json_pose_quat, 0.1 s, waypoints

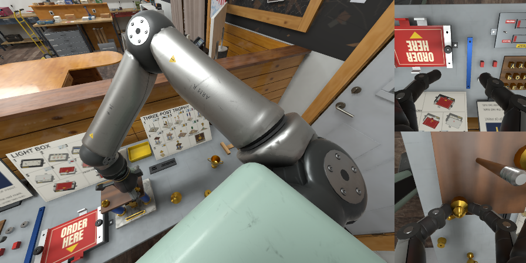R 427 35 195, -1 0 -100, 97 -22 -1, 20, tips 0 -21 145, 23 98 133, 0 17 146, -23 99 132. L 514 499 262, -1 0 -100, 33 94 0, 55, tips 0 37 145, 23 -102 129, 0 -36 147, -23 -103 129. Base. Camera 117 -47 786, 51 -42 -75, -63 -77 0
{"right": {"position": [0.427, 0.035, 0.195], "rotation": [0.003, -0.782, -0.623, 0.003], "gripper": 0.020, "thumb": [0.000, -0.021, 0.145], "index": [0.023, 0.098, 0.133], "middle": [0.000, 0.017, 0.146], "ring": [-0.023, 0.099, 0.132]}, "left": {"position": [0.514, 0.499, 0.262], "rotation": [0.002, -0.169, -0.986, 0.001], "gripper": 0.055, "thumb": [0.000, 0.037, 0.145], "index": [0.023, -0.102, 0.129], "middle": [0.000, -0.036, 0.147], "ring": [-0.023, -0.103, 0.129]}, "base": [0.000, 0.000, 0.000]}

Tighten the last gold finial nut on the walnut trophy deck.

{"right": {"position": [0.426, 0.035, 0.195], "rotation": [0.002, -0.876, -0.483, 0.004], "gripper": 0.005, "thumb": [0.000, 0.009, 0.130], "index": [0.023, 0.090, 0.139], "middle": [0.000, -0.025, 0.121], "ring": [-0.023, 0.091, 0.139]}, "left": {"gripper": 0.056, "thumb": [0.000, 0.038, 0.145], "index": [0.023, -0.101, 0.130], "ring": [-0.023, -0.102, 0.129]}, "base": [0.000, 0.000, 0.001]}
